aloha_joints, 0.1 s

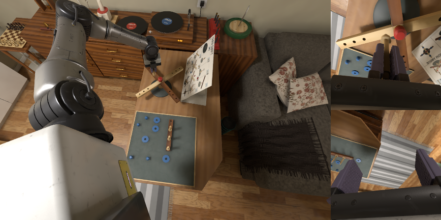R joints 89 46 -81 98 90 -98 52, 546 -251 513, 0 0 -100, 0 -100 0, 94. L joints 25 85 -61 92 83 -55 -95, 344 597 228, 0 0 -100, 97 -23 0, 11. Torso joints 543. Base. Head 66 68. Camera 183 52 907, 16 35 -92, 91 -41 0
[0.436, 1.483, -1.062, 1.612, 1.446, -0.952, -1.659, 0.12, 1.554, 0.811, -1.420, 1.711, 1.578, -1.710, 0.900, 1.00, 0.543, 0.000, 0.000, 0.000, 1.150, 1.181]

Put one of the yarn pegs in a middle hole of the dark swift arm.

[0.430, 1.443, -1.047, 1.395, 1.547, -0.944, -1.858, 0.00, 1.555, 0.811, -1.420, 1.710, 1.578, -1.710, 0.899, 1.00, 0.543, 0.000, 0.000, 0.000, 1.149, 1.181]
